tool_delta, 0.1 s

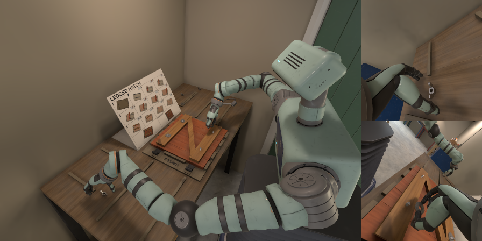R 169 636 798, 0 100 1, -63 0 -77, 12, tips 14 22 90, 14 56 92, 5 37 56. L -303 678 438, -1 100 0, 100 1 7, 74, tips 12 4 104, 18 -82 105, 3 -83 105. Base. Camera 713, 1 60 80, 100 -1 0

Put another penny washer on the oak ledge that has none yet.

R506506511500500497488t500503498i500496498m500500500 L500500500m500500500 B500500500
